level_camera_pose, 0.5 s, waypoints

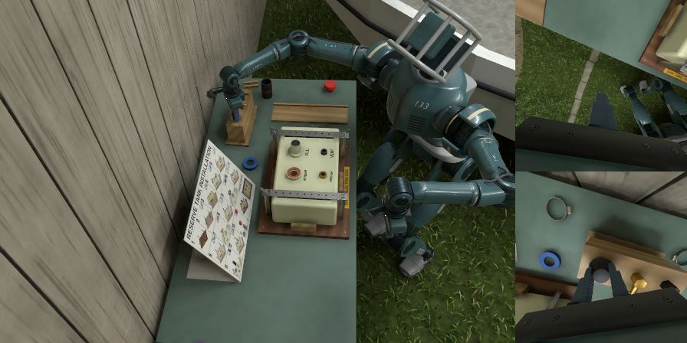R -200 1457 1475, 0 100 0, -35 0 94, 27. L 291 1302 793, 0 100 0, -4 0 100, 0. Base. Camera 1593, -6 78 63, 100 8 0
R450864619500600500465500594027 L573826448500600500496500600000 B500500500

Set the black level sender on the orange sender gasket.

R450858619500600500465500594000
